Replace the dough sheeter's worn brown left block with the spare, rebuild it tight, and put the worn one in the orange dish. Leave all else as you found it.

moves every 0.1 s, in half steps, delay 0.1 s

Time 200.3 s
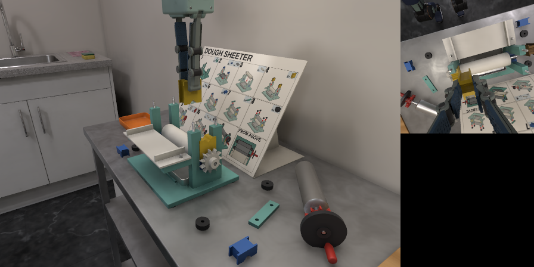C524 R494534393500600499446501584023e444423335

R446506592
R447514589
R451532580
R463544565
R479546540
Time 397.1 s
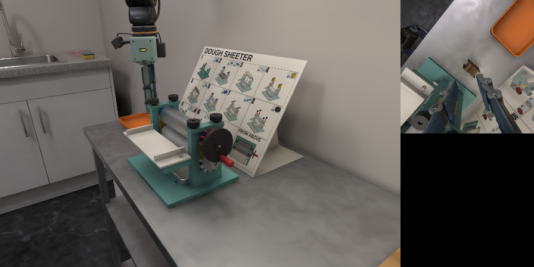C524 R467565440501600499482501598039e453447369

R497552511502428499500
R498540508502454499500
R497524504500478500500
hold
R500502500
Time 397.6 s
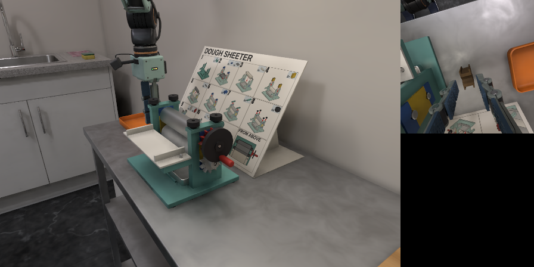C524 R466574442501600499446502584039e457453372

hold
hold
R500518500
R500536500
R499544498501500502500
R500536500
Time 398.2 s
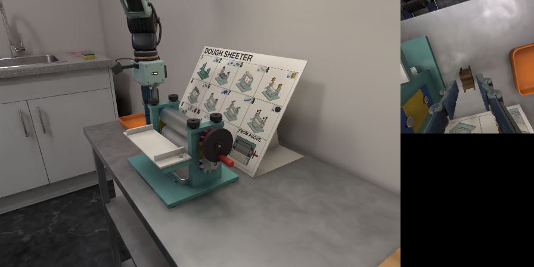C524 R466580442501600499446501584039e458456374

R502520499
R500506500
hold
hold
R500500500502500499462
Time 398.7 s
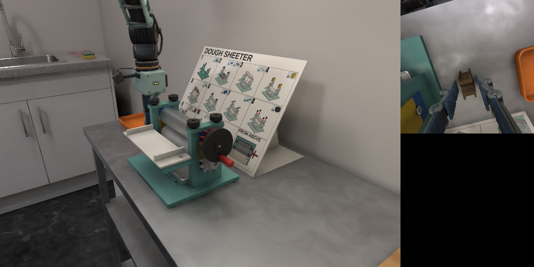C524 R466583441501600500446501584039e458457375

hold
hold
hold
hold
hold
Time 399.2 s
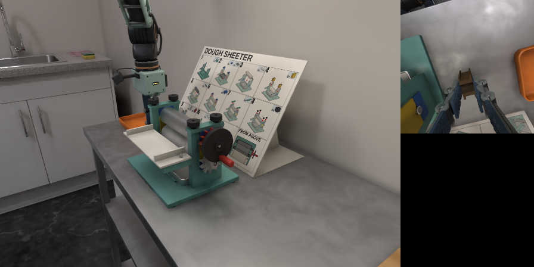C524 R466583441501600501446500584023e458457374

R500498500
R499486503
R496474509
R486468524
R473468545498500501500e488510516
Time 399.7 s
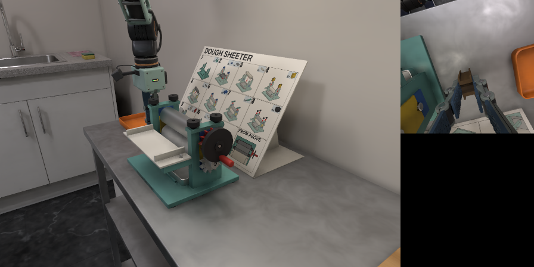C524 R466580442501600501446500584023e458456374

R461470565e480526530
R455472578e471534539
R450476583
R454482581
R455492576
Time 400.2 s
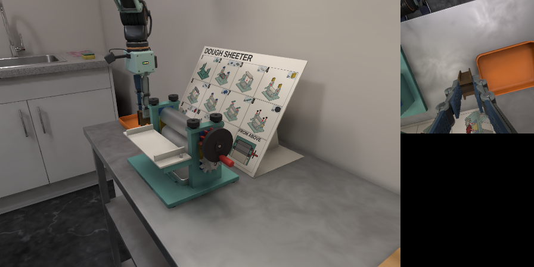C524 R455572463501600499446501584023e449466385

R459500569
R472510548
R485516527
R495512512
hold
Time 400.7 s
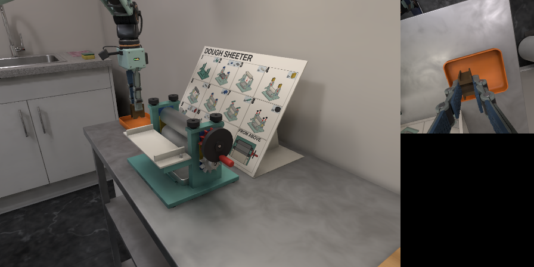C524 R447574476501600499446501584023e442478393

hold
hold
R500514500
R500528500
R500534500
